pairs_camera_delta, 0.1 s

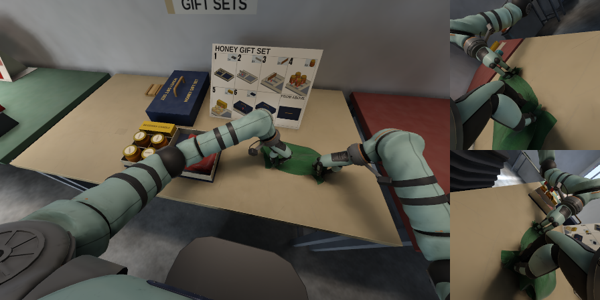R 332 80 529, 4 58 81, -96 -21 20, 0, tips 13 27 105, 17 40 105, 2 39 105. L 199 48 569, 4 57 82, -96 -21 19, 0, tips 13 -26 104, 18 -39 104, 3 -37 104. Base. Camera 512, -4 -58 -81

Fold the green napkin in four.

R: position x=+0 y=-4 z=-4 thumb thumb_x=+2 thumb_y=+21 thumb_z=-7 index index_x=-1 index_y=-13 index_z=-6 middle middle_x=+2 middle_y=-5 middle_z=-3 | L: position x=-1 y=-1 z=-1 rotation rx=-0.1 ry=+0.0 rz=+0.0 thumb thumb_x=+2 thumb_y=-27 thumb_z=-11 index index_x=-3 index_y=+17 index_z=-10 middle middle_x=+1 middle_y=+8 middle_z=-4
